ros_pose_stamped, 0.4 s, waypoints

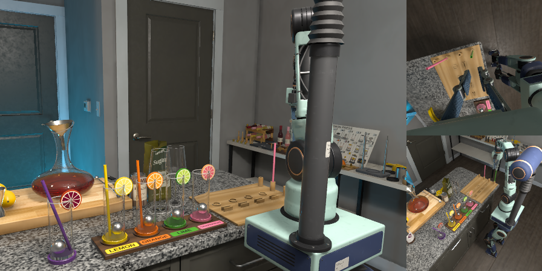R 334 -299 1193, 0 1 -100, -100 0 0, 24. Base. Camera -521 728 1397, 81 -56 -16, -57 -82 2
pose: {position: {x: 0.3344, y: -0.2990, z: 1.1934}, orientation: {x: -0.706, y: 0.708, z: 0.001, w: 0.004}}
gripper: {position: 0.0237}
base: {forward: 0.0000, left: 0.0000, turn_left: 0.000}

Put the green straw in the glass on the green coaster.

pose: {position: {x: 0.3305, y: -0.3389, z: 1.1707}, orientation: {x: -0.706, y: 0.709, z: -0.003, w: 0.002}}
base: {forward: -0.0001, left: 0.0000, turn_left: 0.000}
